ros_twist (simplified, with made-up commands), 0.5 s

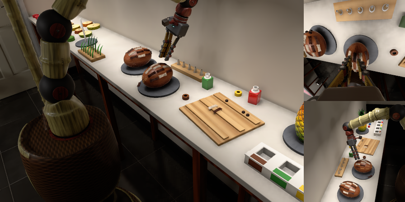R 548 97 1009, -35 22 -91, 17 -94 -29, 18. Base. Camera 48 -921 1510, 30 77 -55, 90 -43 -11

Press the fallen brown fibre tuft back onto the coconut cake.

twist: {linear: {x: -0.009, y: 0.068, z: -0.010}, angular: {x: -0.69, y: -0.12, z: -0.02}}
gripper: {position: 0.018}
cmd_vel: {linear: {x: 0.000, y: 0.000}, angular: {z: 0.000}}
